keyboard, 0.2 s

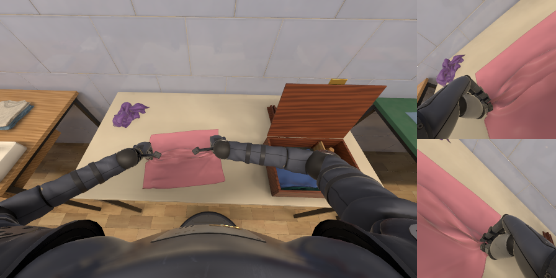R 28 679 366, 0 100 0, -11 0 99, 0, tips 13 39 125, 21 50 126, 4 51 125, -12 47 122, -27 49 109. L -289 677 329, 0 100 0, 11 -1 -99, 0, tips 14 -40 125, 17 -54 126, 4 -52 126, -13 -47 122, -28 -49 109. Base. Head 0 57. Camera 706, 0 84 54, 100 0 0

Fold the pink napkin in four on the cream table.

R> r17 L> r18 w2
